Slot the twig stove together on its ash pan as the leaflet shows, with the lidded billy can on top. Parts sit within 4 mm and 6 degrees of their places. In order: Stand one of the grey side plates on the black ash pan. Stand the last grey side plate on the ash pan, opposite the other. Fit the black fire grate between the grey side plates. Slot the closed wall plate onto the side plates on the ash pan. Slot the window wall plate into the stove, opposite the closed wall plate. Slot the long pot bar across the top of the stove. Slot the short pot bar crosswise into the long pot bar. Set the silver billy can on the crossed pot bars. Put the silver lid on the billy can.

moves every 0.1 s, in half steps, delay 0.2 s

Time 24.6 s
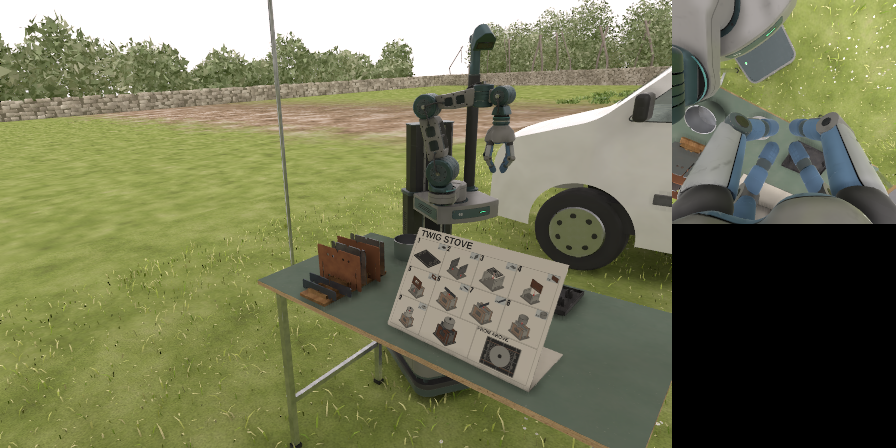C519 R649588656500600500549500413026t500477657i523500657m500522657r477500657e590531696

hold
hold
hold
hold
hold
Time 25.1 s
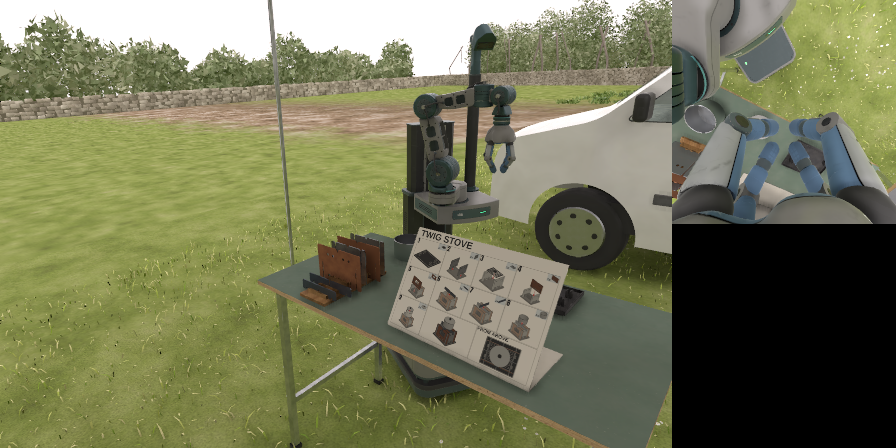C519 R649588655500600500549500413026t500477657i523500657m500522657r477500657e590531695

hold
hold
B504500497
B514500489
B528500479
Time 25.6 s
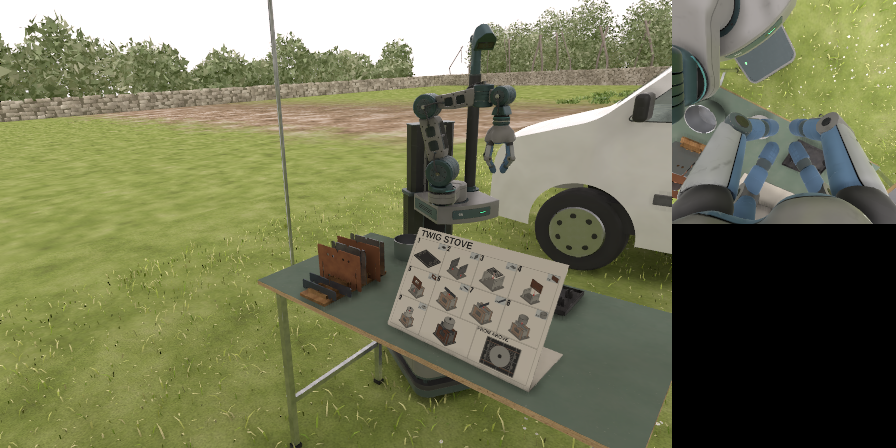C519 R648588655500600500548500412026t500477657i523500657m500522657r477500657e590531695

B540499472
B549499465
B556498458
R498500499 B561498453
B563498451
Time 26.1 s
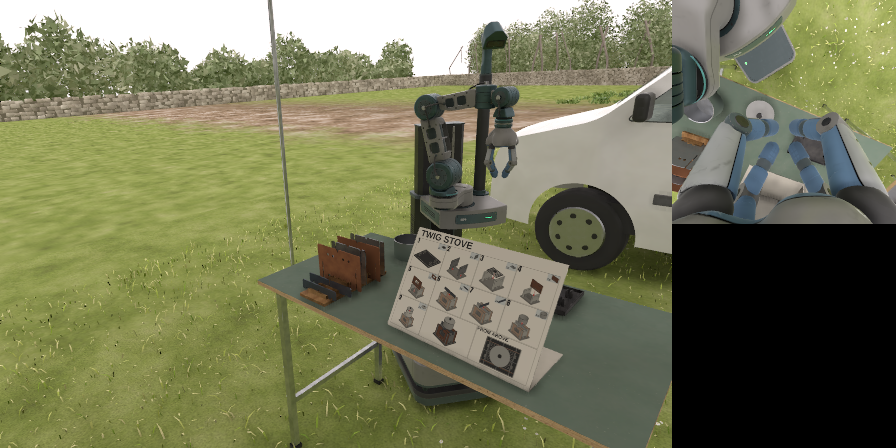C519 R643588633500600500539500408026t500477657i523500657m500522657r477500657e589531682

B561498453
B557498454
R499498502 B550498460
B540499468
B528499478
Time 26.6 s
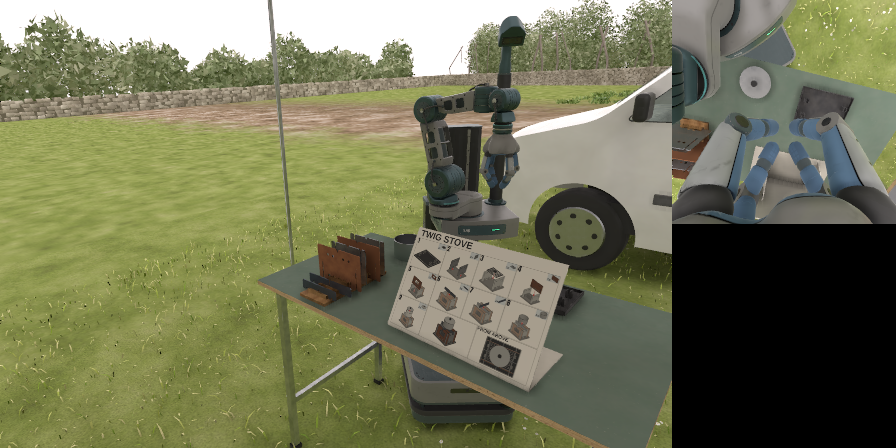C519 R628588598500600500521500402026t500477657i523500657m500522657r477500657e584531656

B516500487
hold
hold
hold
R501502498
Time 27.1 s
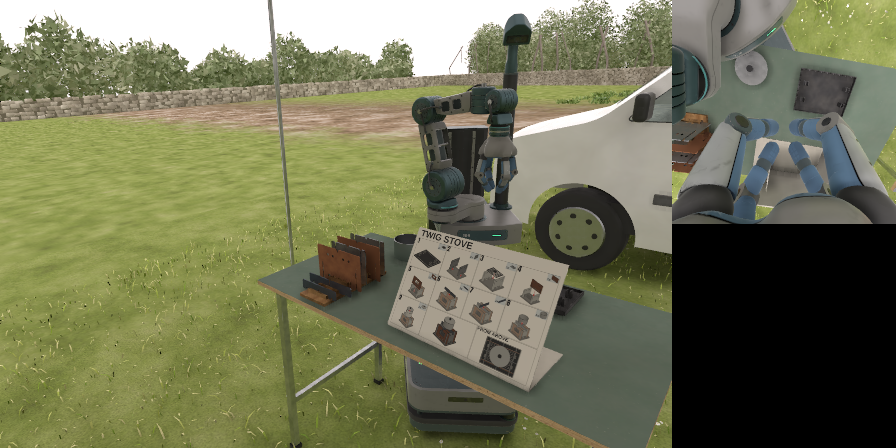C519 R623588587500600500516500401026t500477657i523500657m500522657r477500657e581531645

hold
hold
hold
hold
hold
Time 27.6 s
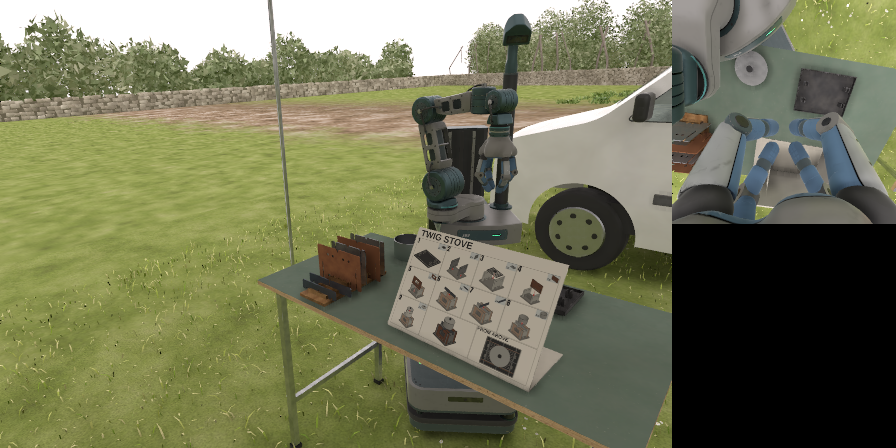C519 R623588588500600500516500401026t500477657i523500657m500522657r477500657e581531646

R482506502
R461514504
R435522509500502500500
R417530511500504500500
R403536513
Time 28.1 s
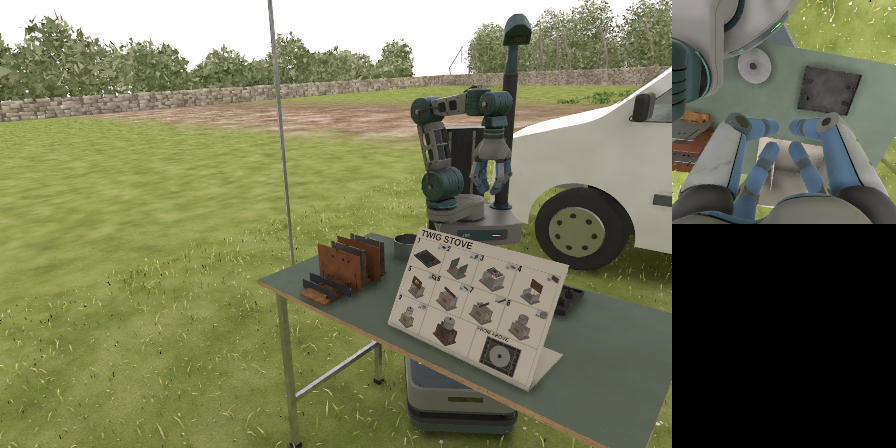C519 R617590588500600500516500401026t500477657i523500657m500522657r477500657e580532648

R393538514500504500500
R390538514500504500500
R390538514500504500500
R392540512499504502500
R392540512499506502500
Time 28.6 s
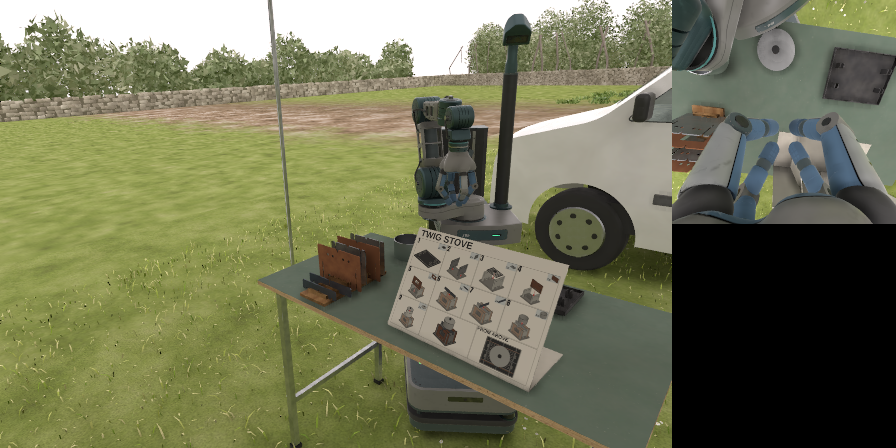C519 R590599592501600500512500401026t500477657i523500657m500522657r477500657e582532663

R390538514501506503500
R389538513501506503500
R390540511
R390540511499504502500
R389538513499506502500
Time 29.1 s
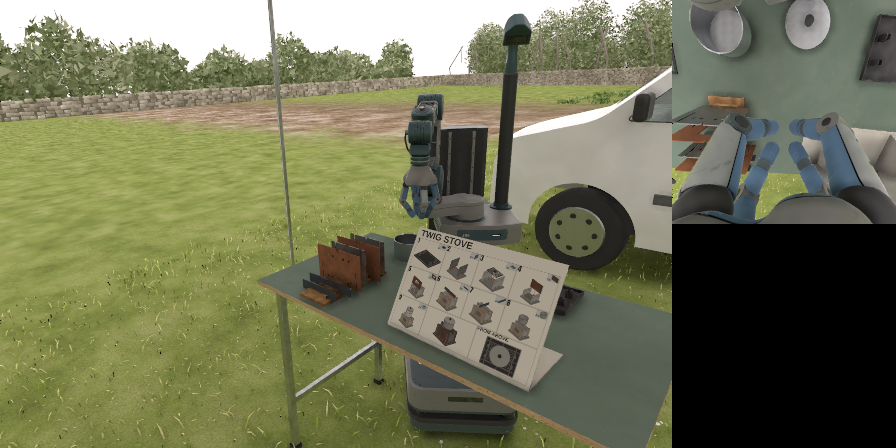C519 R561610596501600500508500400026t500477657i523500657m500522657r477500657e585530663

R389538513501506503500
R388540510501504503500
R388540510499504504500e439510465
R390538511498504503500
R392538512499504502500
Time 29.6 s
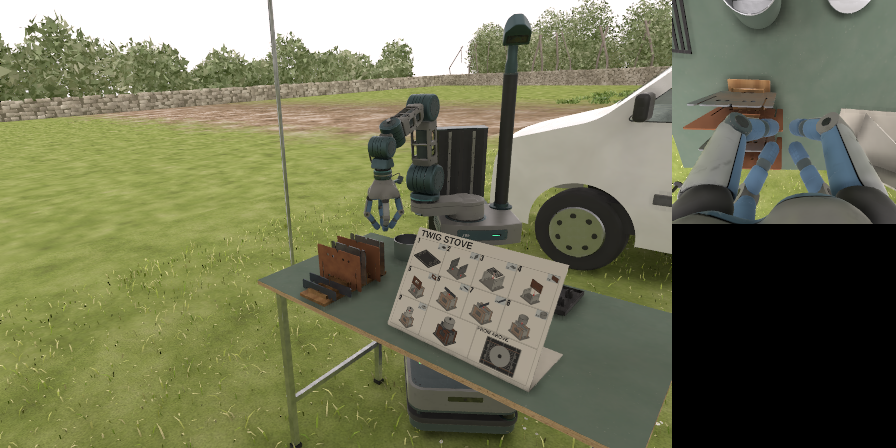C519 R532620599501600500504500400026t500477657i523500657m500522657r477500657e576529652

R402536508501504503500
R416530505
R438520505
R459514503
R478508500
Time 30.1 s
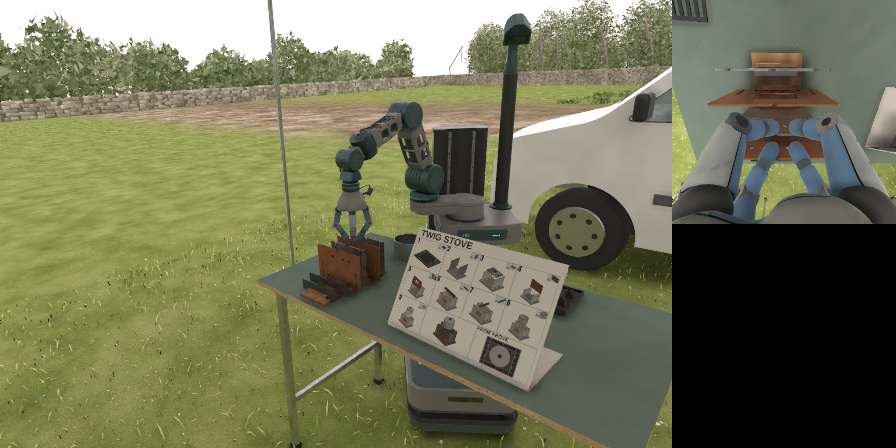C519 R507629603501600500501500400026t500477657i523500657m500522657r477500657e559535644

R494502498499502502500
hold
hold
hold
hold
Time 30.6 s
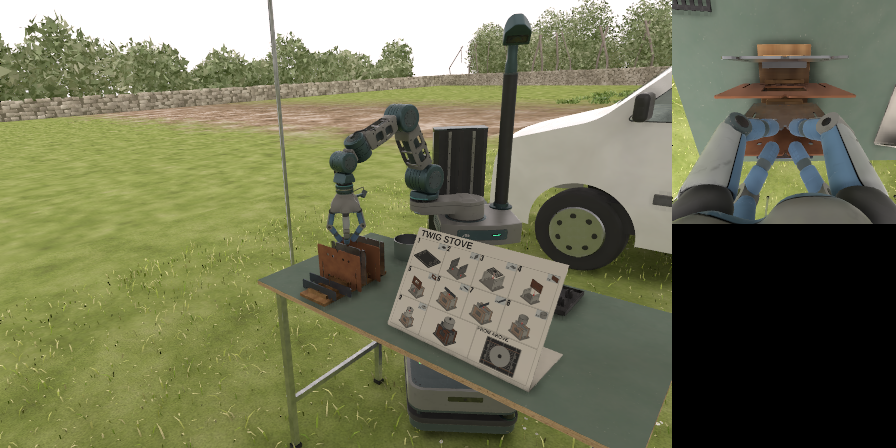C519 R503631603500600499500499400026t500477657i523500657m500522657r477500657e556536643

hold
R501516498502500501500
R504532498
R504540498
R503540499500498500500t500505500i495500500m500495500r505500500
R502534501
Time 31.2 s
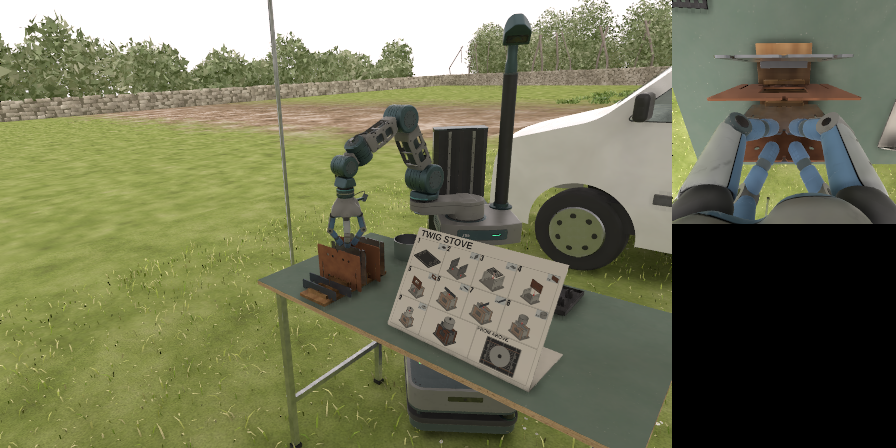C519 R504635603500600500500500400026t500477657i523500657m500522657r477500657e555537642

R500526500t500505500i495500500m500495500r505500500
R500514500t500505500i495500500m500495500r505500500
Rt500505500i495500500m500495500r505500500
R500500500t500505500i495500500m500495500r505500500
Rt500505500i495500500m500495500r505500500
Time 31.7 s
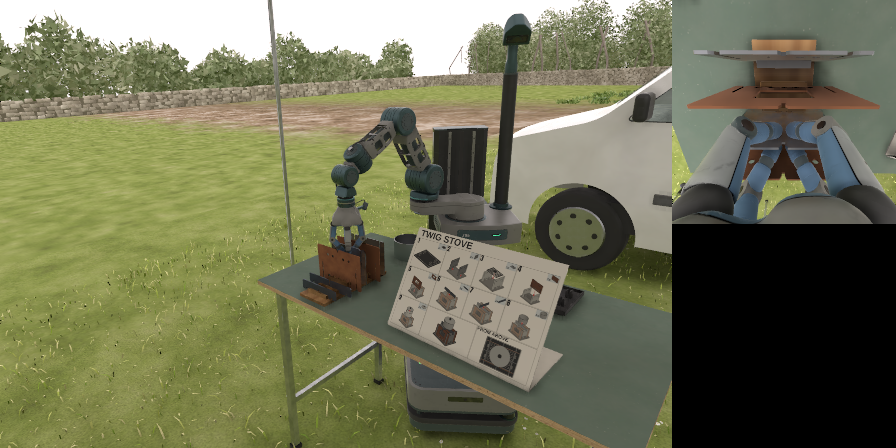C519 R504642603500600500501500400013t500485658i516500658m500516658r484500658e553539640

Rt500501499i499500499m500498499r501500499
Rt500509494i486500492m500485491r514500492
Rt500518488i474500482m500473481r527500482
Rt500524484i466500474m500465473r534500474
Rt500522486i468500476m500467475r533500476
Rr532500476
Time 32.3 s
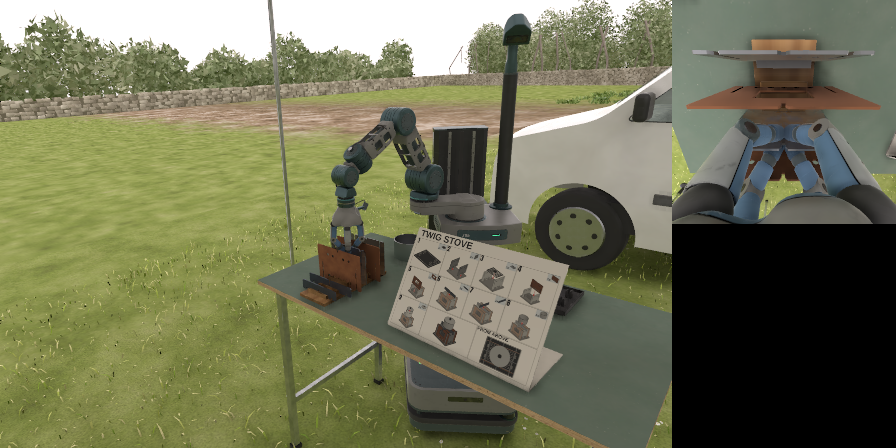C519 R504642603500600500501500400004t500489656i511500656m500512657r488500657e553539640

R500494500
hold
hold
hold
R500478500
R500460500
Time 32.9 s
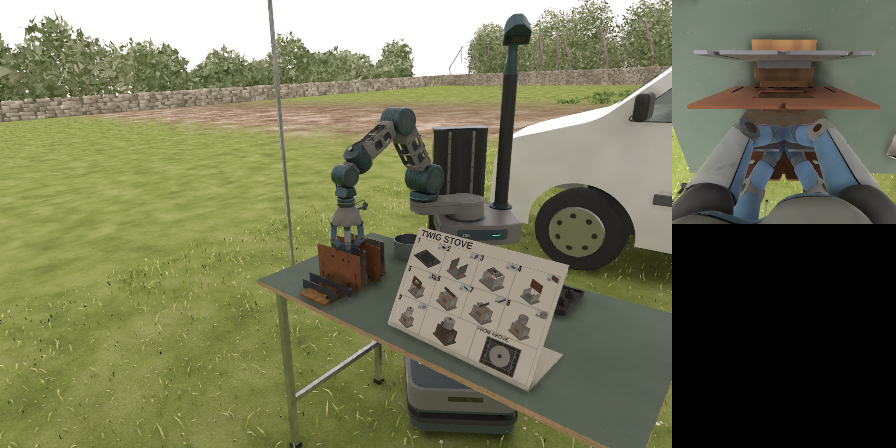C519 R504642603500600500501500400003t500489656i511500656m500511656r489500656e553539640

R502440501
R503422499
R508402496
R522392493
R545394485
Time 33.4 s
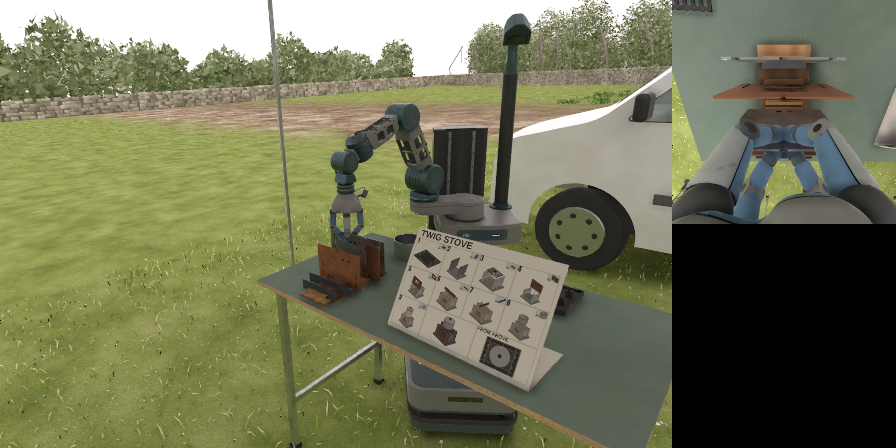C519 R504628603500600500501500400003t500489656i511500656m500511656r489500656e557536642

R569406477e550482520
R592426469e552484519
R605446468501504498500e553486518
R613466464501512498500e552490517
R617478462501518498500
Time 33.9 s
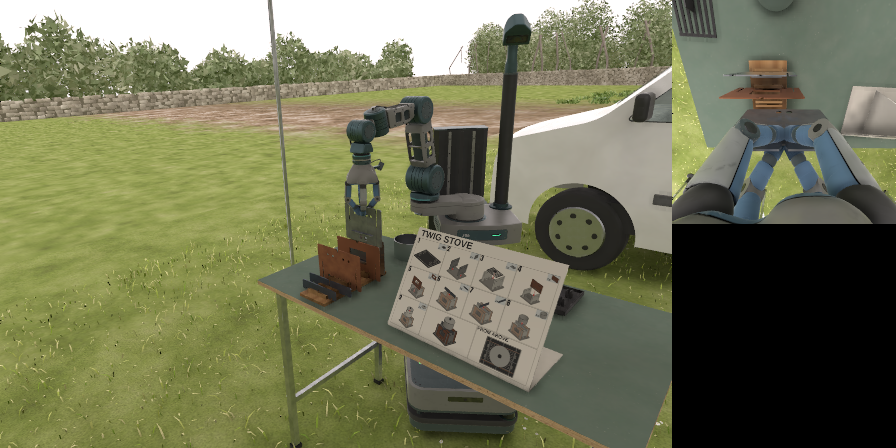C519 R520605597499600500501500400003t500489656i511500656m500511656r489500656e570531648

R618486463501526498500
R619494461501530498500
R619500461501532498500
R619506461500534500500
R619510461500536500500
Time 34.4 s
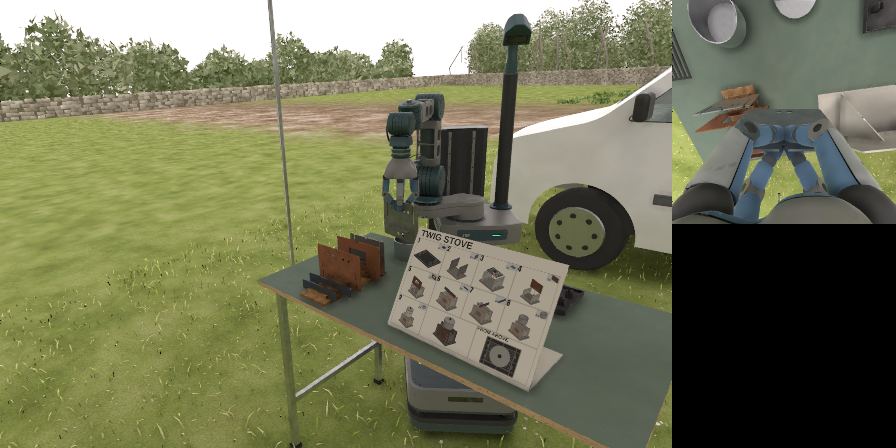C519 R551601587499600501480501402003t500489656i511500656m500511656r489500656e582529651

R619512461501538498500
R618514463499540497500
R617516462498540499500
R617518462500540500500e510498461
R618518463501542498500
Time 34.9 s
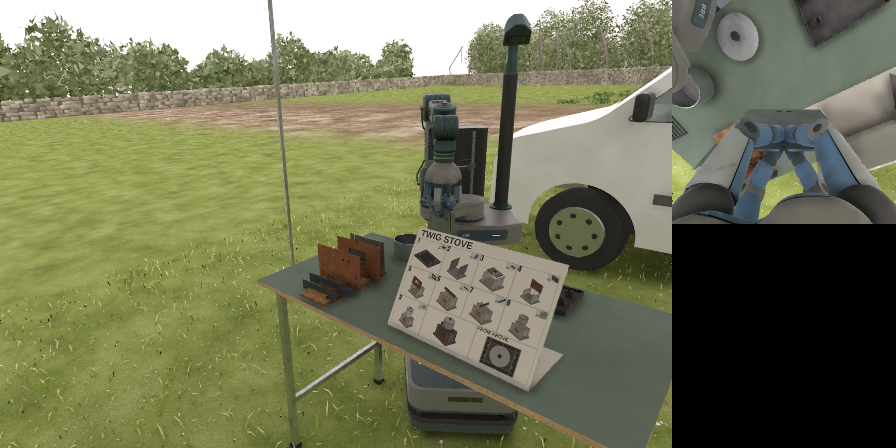C519 R581604577499600501448500415003t500489656i511500656m500511656r489500656e588530649

R616520463500542500500
R617520462500542500500
R618522463498540499500
R616522463498540499500
R614524465500540500500
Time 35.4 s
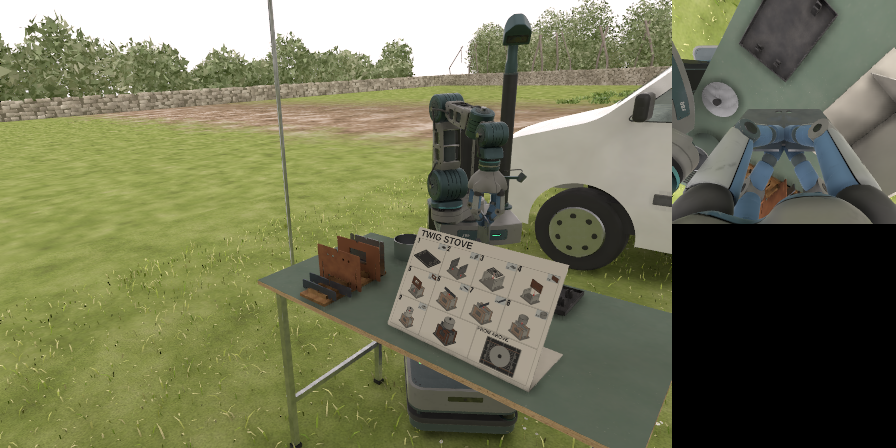C519 R612610567498600502420500440003t500489656i511500656m500511656r489500656e593529635

R614526462500540500500
R614528462498538499500
R613528464498536499500
R612532465497534501500
R607538465499530502500
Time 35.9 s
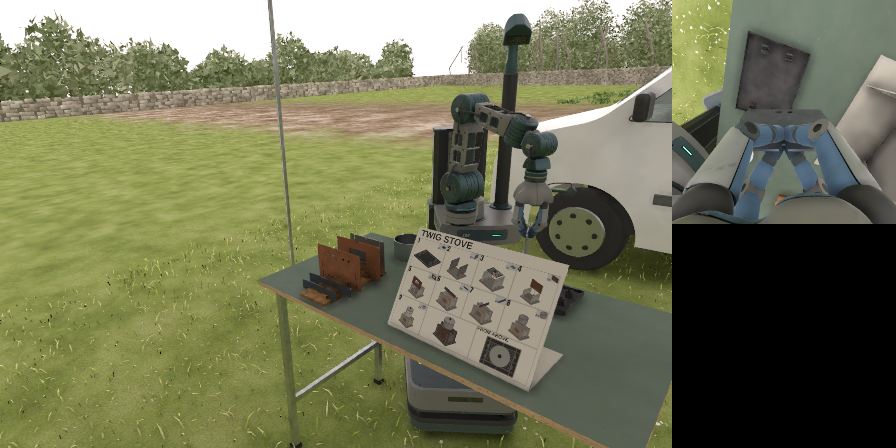C519 R642617557499600502404499472003t500489656i511500656m500511656r489500656e609529618

R595542468500526500500
R579544474498522499500e557520449
R549540485498516499500
R525532493498510499500
R508516496
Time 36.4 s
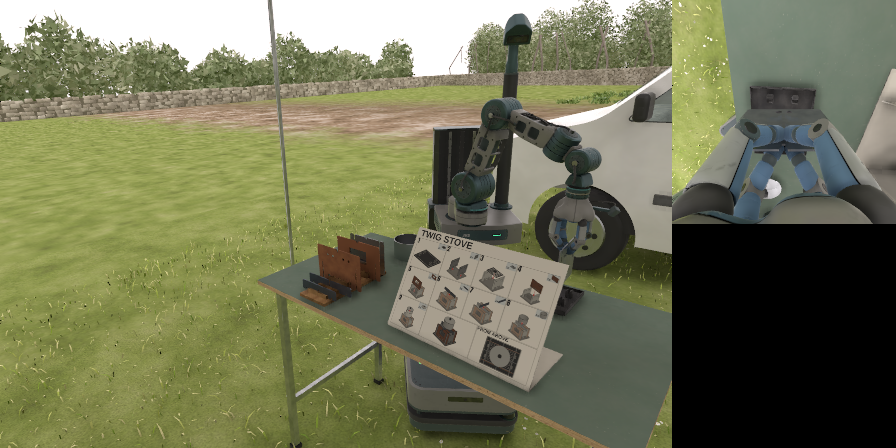C519 R667629549498600503400498496003t500489656i511500656m500511656r489500656e628533601

hold
hold
hold
hold
hold
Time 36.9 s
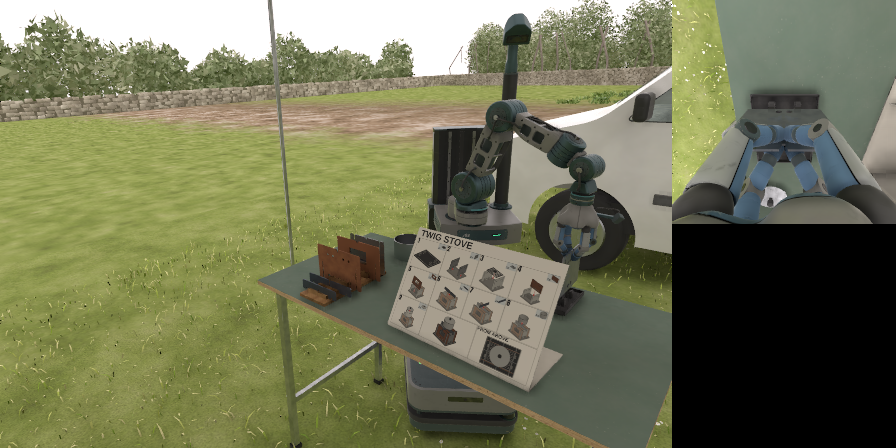C519 R669632548498600503400498499003t500489656i511500656m500511656r489500656e631535598

hold
hold
R500498500
R499500502
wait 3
R499508502
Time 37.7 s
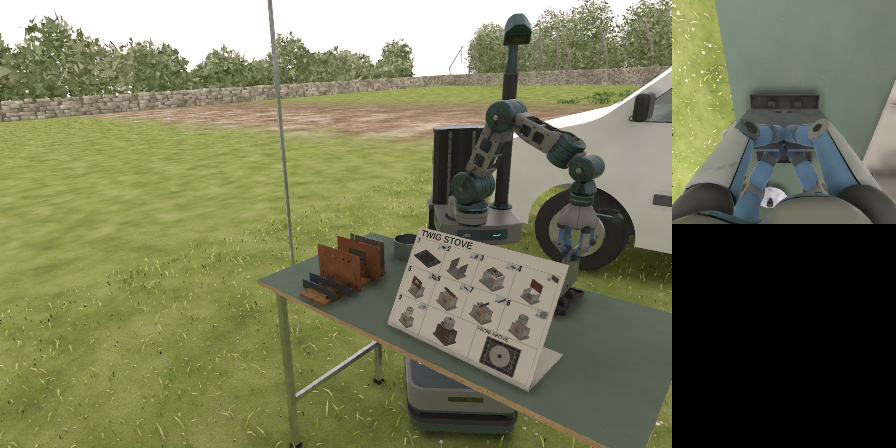C519 R669633549498600503400498499003t500489656i511500656m500511656r489500656e631535598

R496518502501502503500
R496524502
R500524500500500500500
R500524500
R500526500
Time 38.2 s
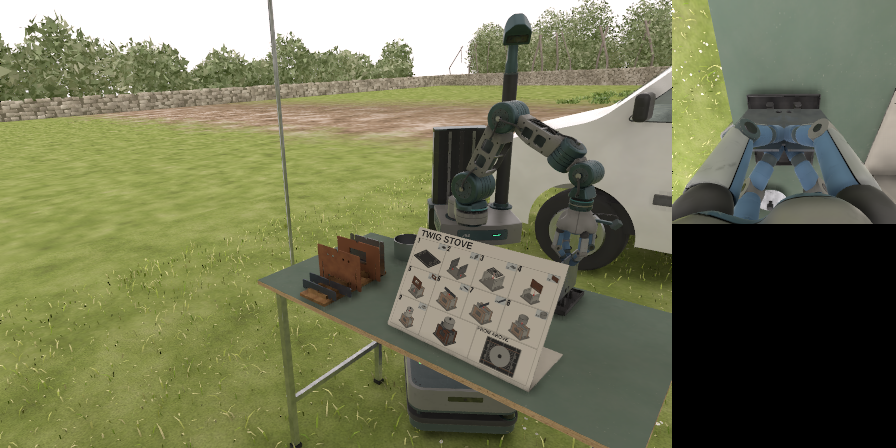C519 R668637549497600503400497500003t500489656i511500656m500511656r489500656e632535597

R499524502
R499516502
R499506502
Rt500520487i469500477m500467475r533500475
R500502500
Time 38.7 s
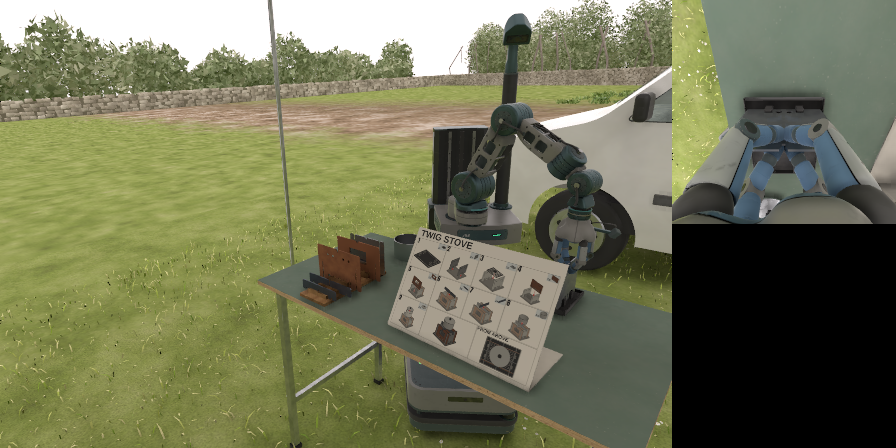C519 R668643549498600503400498500003t500489656i511500656m500511656r489500656e634537595

hold
R500506500t500515491i476500484m500474483r525500483
R500504500t500505497i491500495m500491495r509500495
Rt500499500i501500500m500501500r499500500
Rt500497500i503500500m500503500r497500500
R499500502t500495500i505500500m500505500r495500500
R499484502t500490500i510500500m500510500r491500500
R500464500t500490501i511500501m500510500r490500500
R498448499t500494501i506500501m500506501r494500501
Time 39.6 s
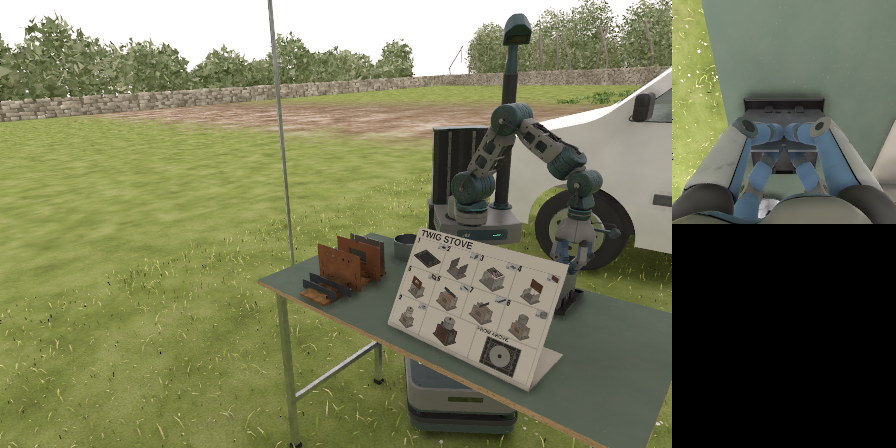C519 R669643549498600503400498500011t500486656i514500656m500515657r485500657e634537595

R493444500500502500500t500499501
R472448505500508500500
R444456510500514500500m500499500
R411470516500520500500
R389480520499524502500
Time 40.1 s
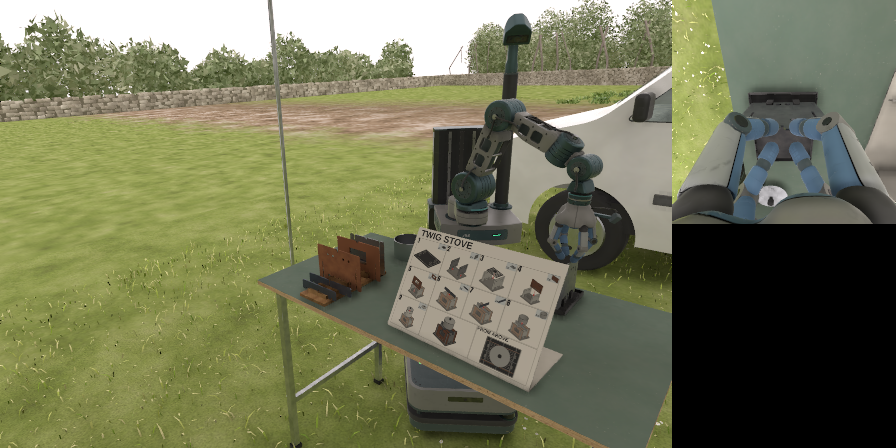C519 R666631549498600502400498502028t500477657i523500657m500524658r477500658e629534600

R379490523499528502500
R378496525502532501500
R377498527502534501500
R377500529499534502500e437496552
R380500533499534502500
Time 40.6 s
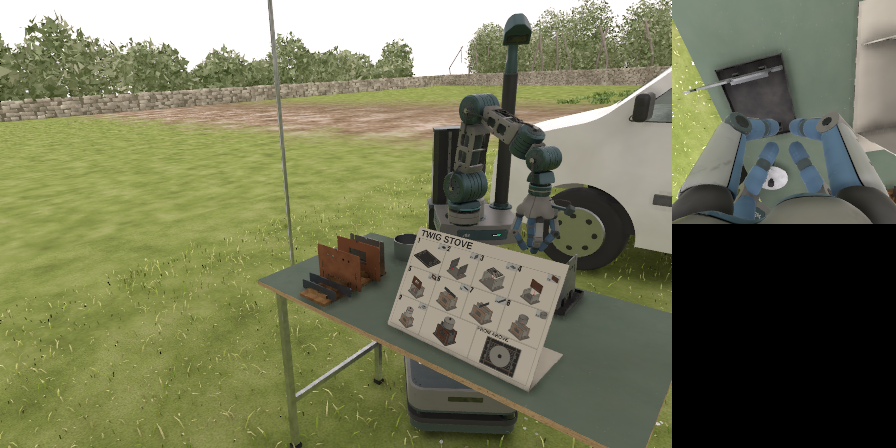C519 R638626555498600502403498525027t500477657i523500657m500523657r477500658e612530613

R380500536500536500500
R381500539500538500500
R383500543499538502500
R384500548499538502500
R387500551499538502500
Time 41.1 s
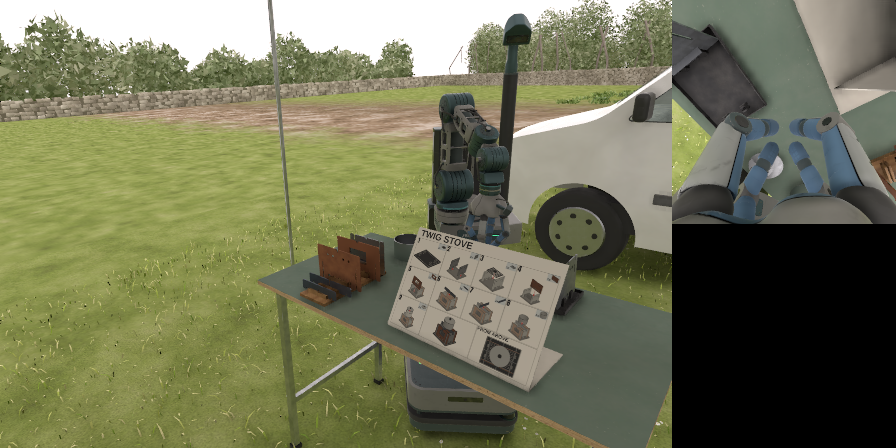C519 R606626564499600502417498555027t500477657i523500657m500523657r477500658e598529627

R388500556500538500500e475502546
R390500560502538501500e476502542
R391500563502538501500
R394500565499536502500
R398500570499536502500
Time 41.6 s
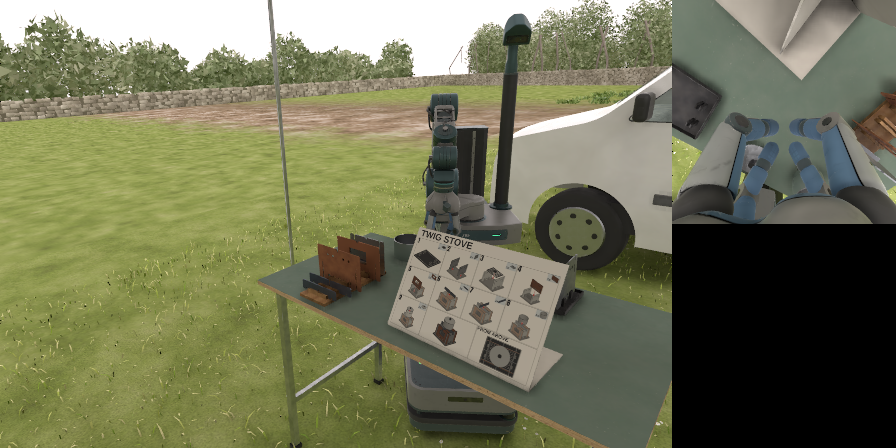C519 R576626578500600501441499581027t500477657i523500657m500523657r477500658e592529640

R400500574500536500500
R401500575500534500500
R400500577500532500500
R402502581501532503500e470498516
R405506580501530503500e464498517
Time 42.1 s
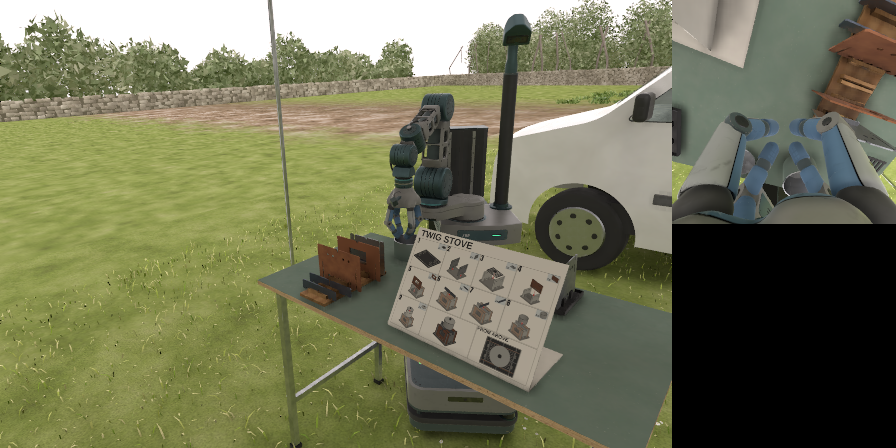C519 R549626597500600500470500596027t500477657i523500657m500523657r477500658e588529648

R415510573499524502500
R427514564500520500500
R449518545502514501500
R470522526502510501500
R488514511
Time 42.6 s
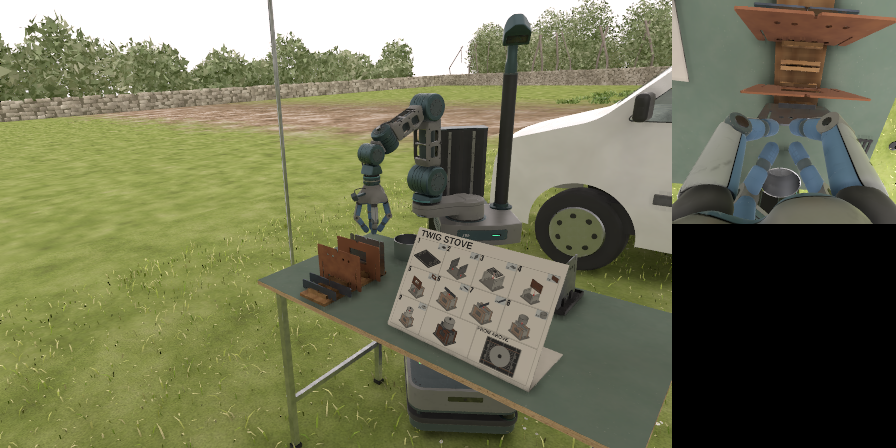C519 R525628617501600500495500600027t500477657i523500657m500523657r477500658e579529651

hold
R500500500499500502500
hold
hold
hold
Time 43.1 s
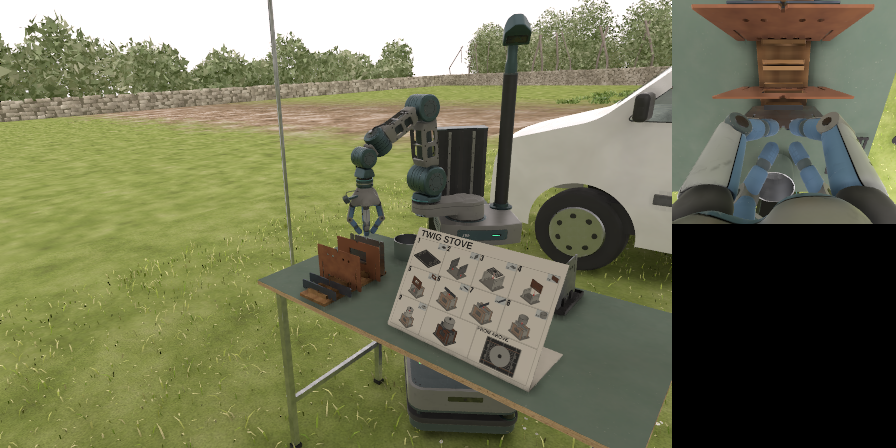C519 R521631621500600500499500600027t500477657i523500657m500523657r477500658e576529651

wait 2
R501516498
R501532498
R500540500
R500538500t500505500i495500500m500495500r505500500
R502534501
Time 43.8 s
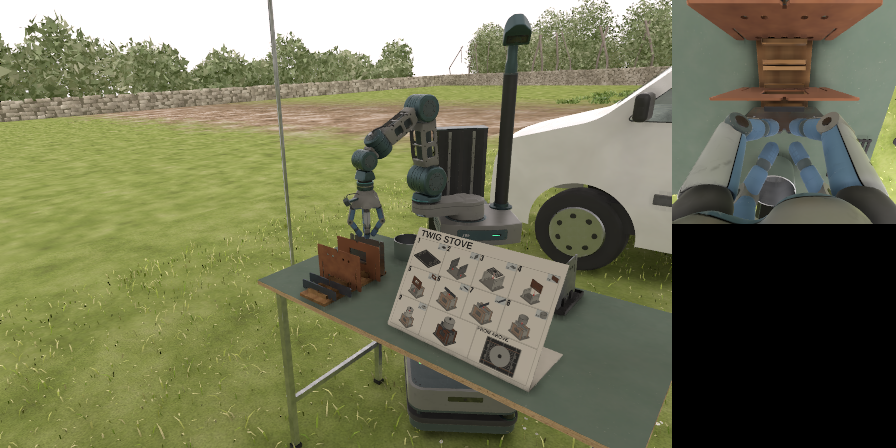C519 R521634620500600500499500600027t500477657i523500657m500523657r477500658e574529649

R500526500t500505500i495500500m500495500r505500500
R500514500t500505500i495500500m500495500r506500500
Rt500505500i495500500m500495500r505500500
Rt500505500i495500500m500495500r506500500
Rt500505500i495500500m500495500r506500500
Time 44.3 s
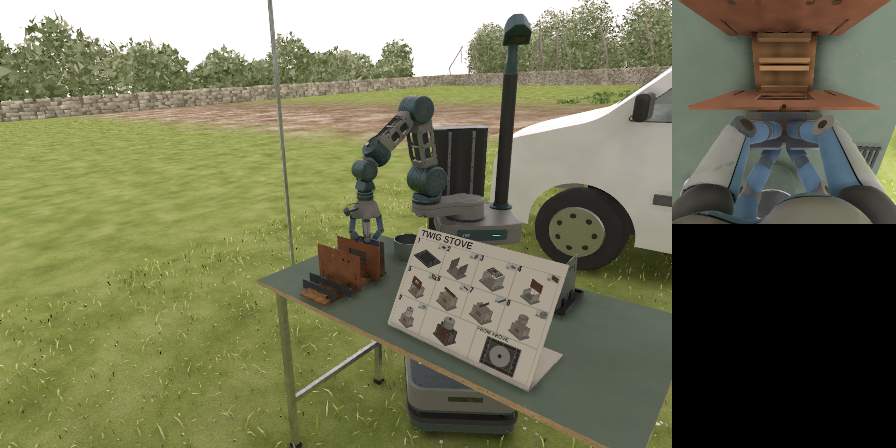C519 R521642620500600500499500600015t500484658i517500657m500517658r482500658e570530647

Rt500500499i495500500m500500499r501500500
Rt500509495i487500493m500486492r514500492
Rt500518489i475500483m500473482r527500482
Rt500524484i467500474m500465474r535500473
R500496500m500467475
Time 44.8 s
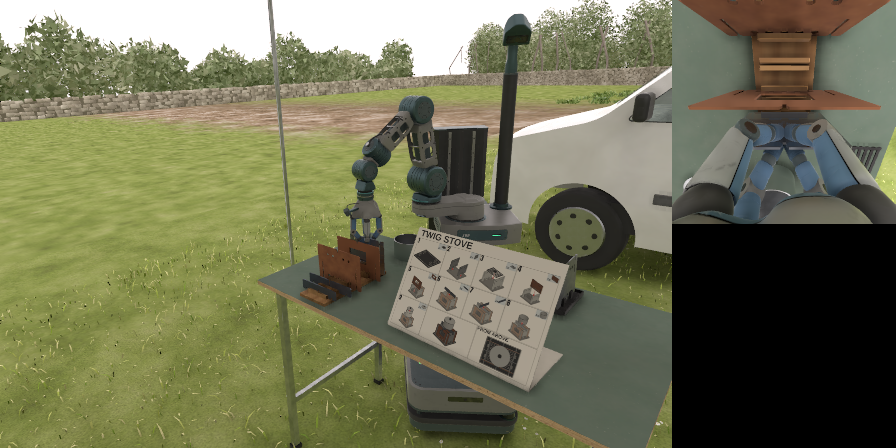C519 R521642620500600500499500600006t500488657i512500658m500513657r488500658e570530647

R500480500t500522486r533500475
R501462498t500521486
R506450495500496500500m500468476
R517446485500492500500
R541454465500484500500
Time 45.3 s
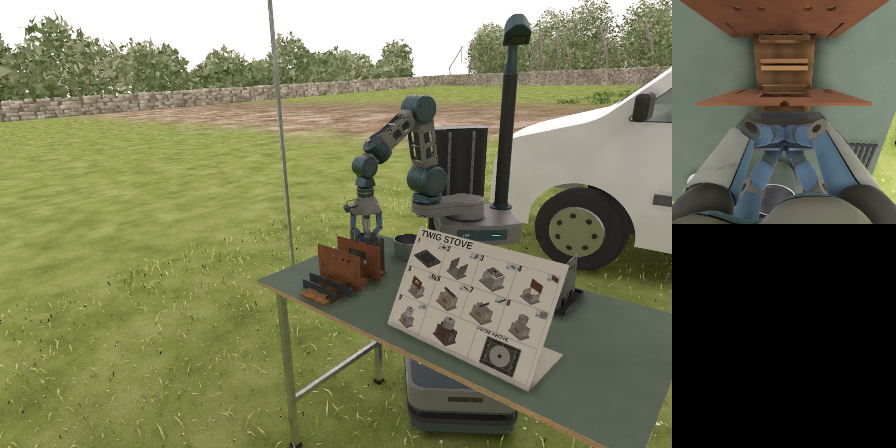C519 R522638620500600500499500600003t500490656i510500656m500511656r489500657e572530648

R565464445500476500500e541498507
R584476432501468498500e538500505
R592486427500462500500
R600494426498458499500
R602496427498458499500
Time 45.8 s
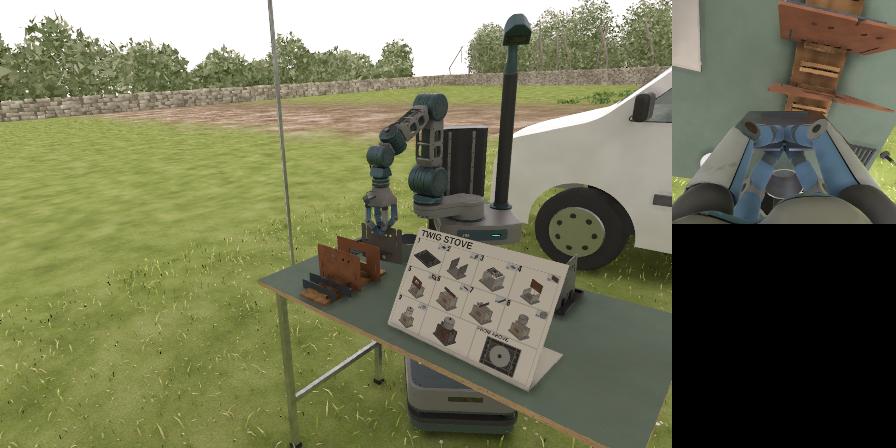C519 R536628608500600500478500598003t500490656i510500656m500511656r489500657e583529650

R604496434499456497500
R607496438499454497500
R611498445498452499500e510502492
R613498449498452499500e506502492
R615498458498452499500e497502491
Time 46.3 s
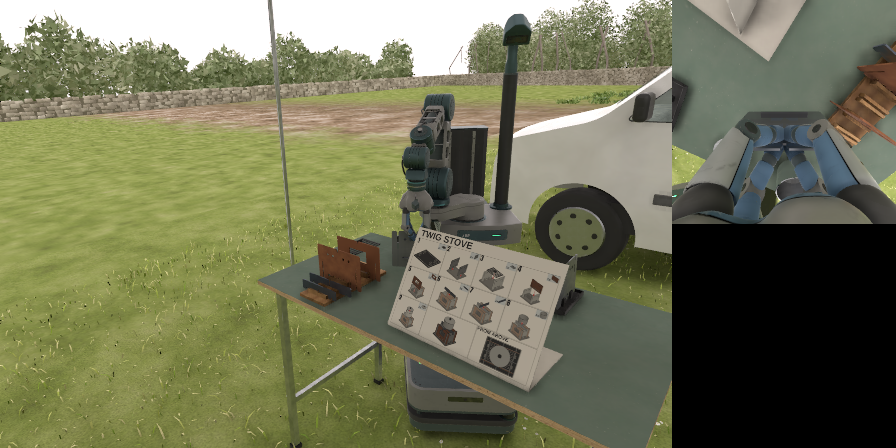C519 R564628590500600500441501581003t500490656i510500656m500511656r489500657e590530648

R617496462498452499500e481500485
R620496471498452499500e474496477
R621496477498454499500e484496470
R623498483497456498500e501498464
R624498486497456498500e515500461
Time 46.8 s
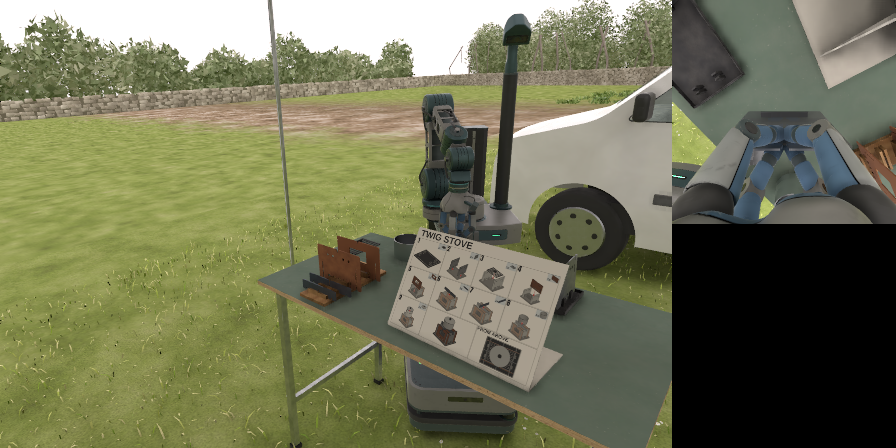C519 R595628580500600499412500548003t500490656i510500656m500511656r489500657e588529645

R622500492498458499500
R622502497499462497500
R610506499499468497500
R595510500498474499500
R568514501498482499500
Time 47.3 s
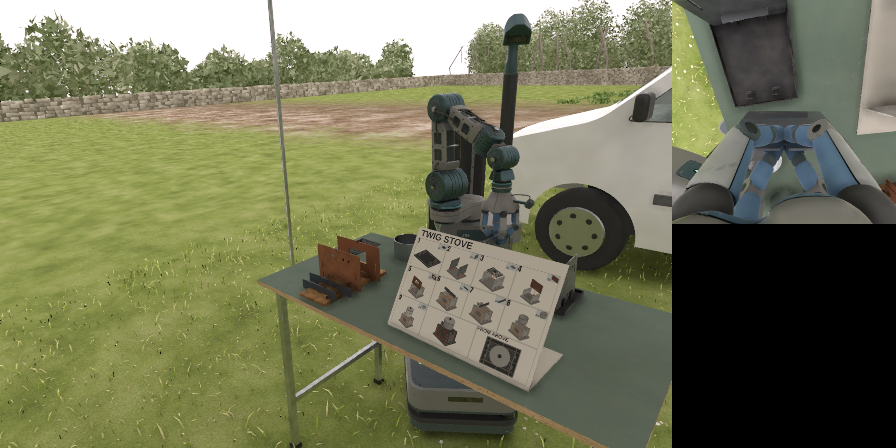C519 R627629577501600498401502512003t500490656i510500656m500511656r489500657e592529633

R542516500500488500500
R517510500
R503502499
hold
hold
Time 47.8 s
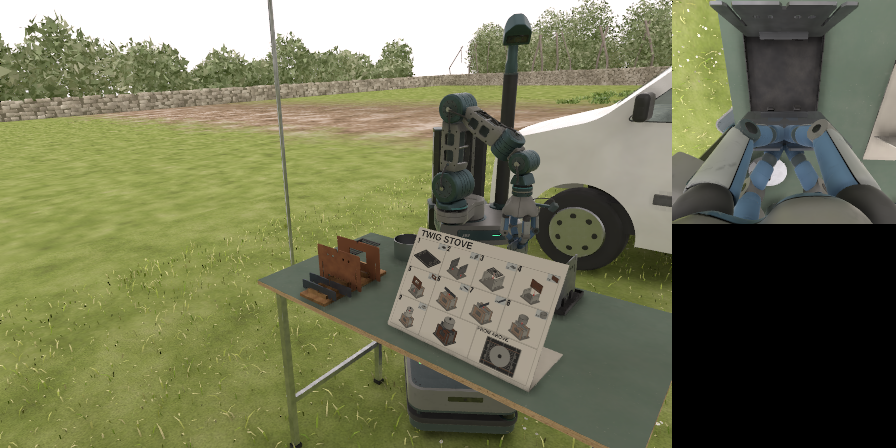C519 R641633577501600498400501499003t500490656i510500656m500511656r489500657e600529625

hold
hold
hold
R499508502
R499518502
R499522502
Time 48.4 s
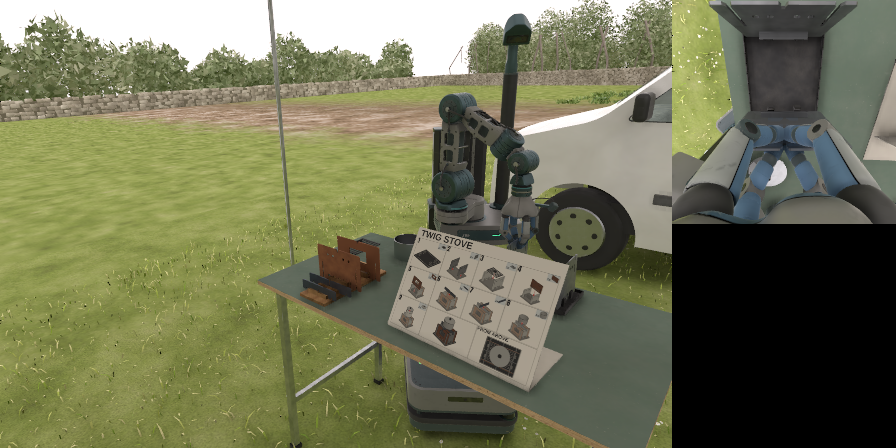C519 R640633577501600498400501500003t500490656i510500656m500511656r489500657e600529625

R500522500t500520487i468500475m499468477r533500474
R499526502
R499538502
R497544501t500521486i469500476m500468476r532500476
R496550502e517510473
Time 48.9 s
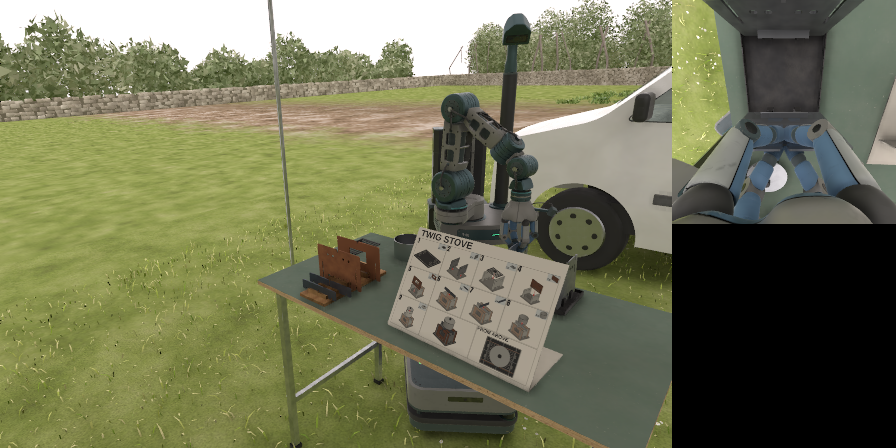C519 R640637577502600497400502500002t500490656i510500656m500511656r489500656e602529623

R495550504e517510473
R501498496500500500500e502500501
R502498494
hold
hold
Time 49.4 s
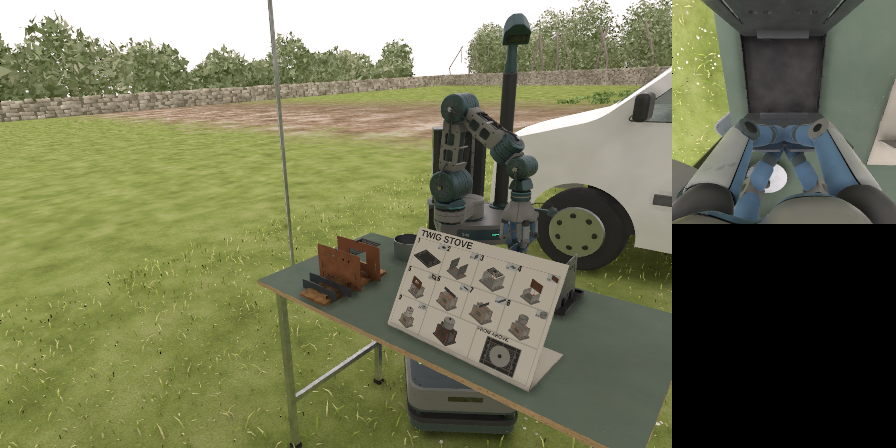C519 R641637576503600497400503500002t500490655i510500655m500511656r489500656e602529623

hold
R498486503502500501500
R494476508503500502500
R494474508503500502500
R498478503
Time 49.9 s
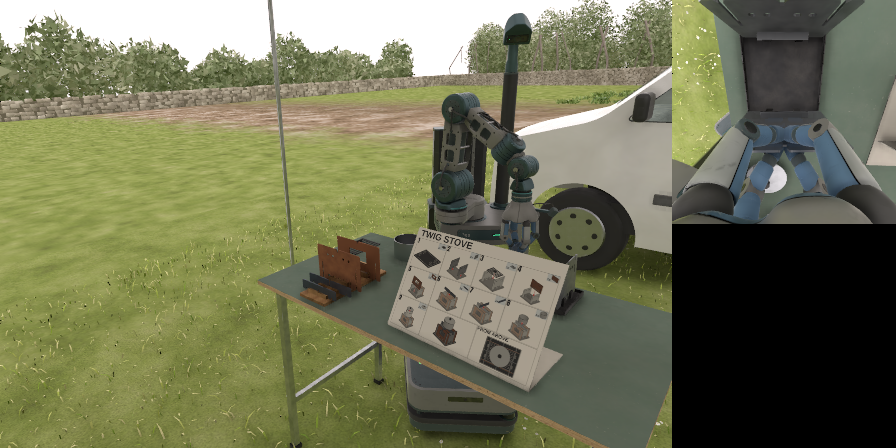C519 R641636576502600498400502500002t500490655i510500655m500511656r489500656e602529623

R501486498
hold
hold
hold
hold
hold
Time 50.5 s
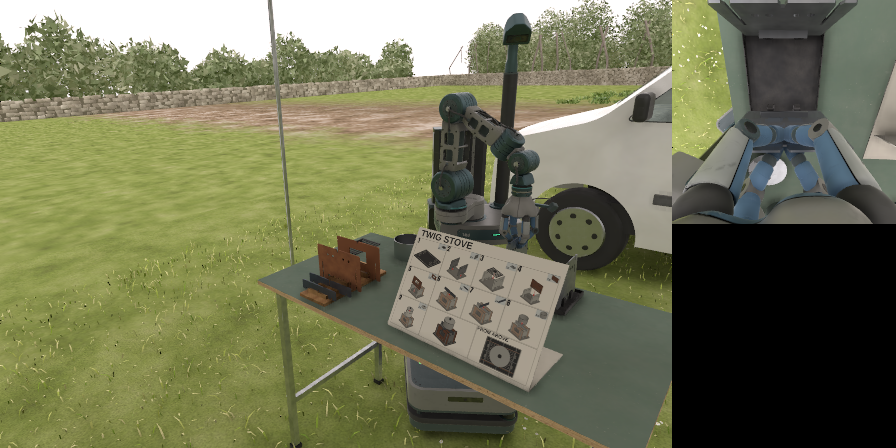C519 R640633577501600499400501500002t500490655i510500655m500511656r489500656e600528625

hold
R499504502
R500510500502502501500
R502514501
R502512501502500501500
R499512502502500501500
R500512500
R500514500
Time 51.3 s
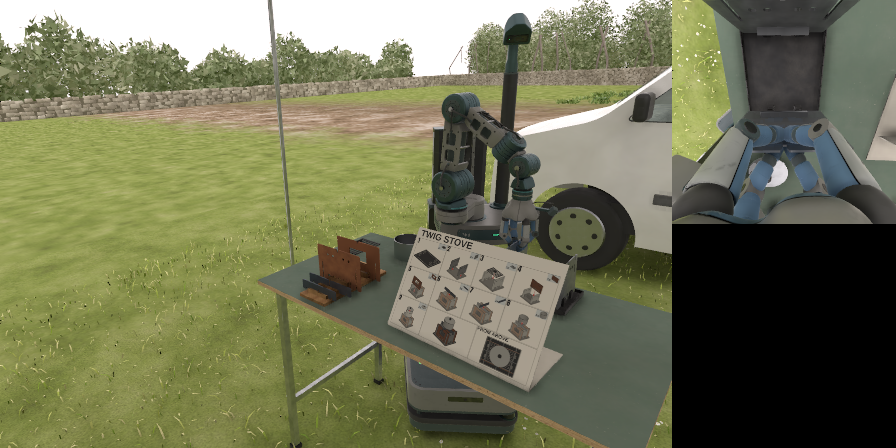C519 R640636577500600500400500500002t500490655i510500655m500511656r489500656e602529622

R500512500
hold
hold
hold
R500510500
